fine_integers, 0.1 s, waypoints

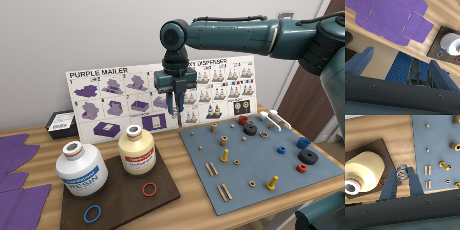R 491 -166 215, 0 0 -100, 1 -100 0, 22. L 412 442 423, 0 0 -100, 16 -99 0, 110. Base. Head -19 36. Camera 112 -28 489, 76 -26 -59, -32 -95 0
49146,-16620,21478,31369,112,-64,2175,41185,44213,42302,-31299,-2565,67,11000,0,0,0,-3279,6368

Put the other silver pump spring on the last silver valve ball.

48257,-11470,22978,31427,1210,-16,1196,41229,44226,42312,-31357,-2563,70,11000,19,-26,-6,-3256,6361
